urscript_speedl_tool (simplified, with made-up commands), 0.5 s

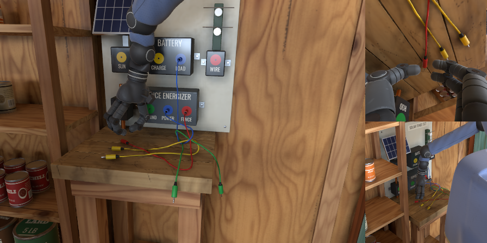R -182 278 785, -23 97 2, -64 -14 -75, 23, tips 0 -24 159, 15 23 161, -15 22 160. Camera 1093, 1 29 96, 100 -2 0

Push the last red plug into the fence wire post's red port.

speedl(in_tool([0.006, 0.000, 0.032, 0.00, 0.00, 0.02]), a=5)
rq_move(216)
set_thumb([0.000, 0.000, 0.000])
set_index([0.000, 0.000, 0.000])
set_middle([0.000, 0.000, 0.000])
